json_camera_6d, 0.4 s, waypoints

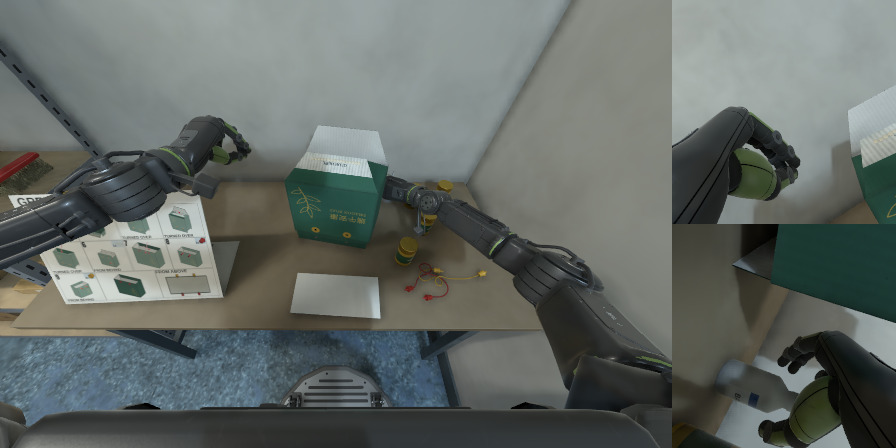R 197 -130 806, 16 -38 91, -98 -12 13, 63, tips 15 7 124, 24 86 126, 6 86 125, -10 40 66, -21 39 60. L -198 -155 473, 27 -5 96, -11 99 9, 0, tips 15 -41 124, 24 -50 125, 7 -49 125, -10 -41 60, -21 -40 55. Base. Head 0 50. Camera 1391, 0 -64 -77
{"right": {"position": [0.197, -0.130, 0.806], "rotation": [-0.059, 0.917, 0.395, -0.985, -0.119, 0.129], "gripper": 0.063, "thumb": [0.015, 0.007, 0.124], "index": [0.024, 0.086, 0.126], "middle": [0.006, 0.086, 0.125], "ring": [-0.010, 0.040, 0.066], "little": [-0.021, 0.039, 0.060]}, "left": {"position": [-0.198, -0.155, 0.473], "rotation": [0.957, 0.133, -0.257, -0.114, 0.990, 0.087], "gripper": 0.000, "thumb": [0.015, -0.041, 0.124], "index": [0.024, -0.050, 0.125], "middle": [0.007, -0.049, 0.125], "ring": [-0.010, -0.041, 0.060], "little": [-0.021, -0.040, 0.055]}, "base": [0.000, 0.000, 0.000], "head": [-0.001, 0.871]}

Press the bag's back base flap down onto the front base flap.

{"right": {"position": [0.205, -0.215, 0.671], "rotation": [-0.064, 0.918, 0.392, -0.985, -0.122, 0.126], "gripper": 0.063, "thumb": [0.015, 0.008, 0.124], "index": [0.024, 0.086, 0.126], "middle": [0.006, 0.086, 0.125], "ring": [-0.010, 0.040, 0.065], "little": [-0.021, 0.039, 0.060]}, "left": {"position": [-0.198, -0.155, 0.473], "rotation": [0.957, 0.132, -0.257, -0.113, 0.990, 0.085], "gripper": 0.000, "thumb": [0.016, -0.045, 0.123], "index": [0.023, -0.048, 0.124], "middle": [0.006, -0.048, 0.124], "ring": [-0.010, -0.041, 0.060], "little": [-0.021, -0.040, 0.054]}, "base": [0.000, 0.000, 0.000], "head": [0.000, 0.871]}
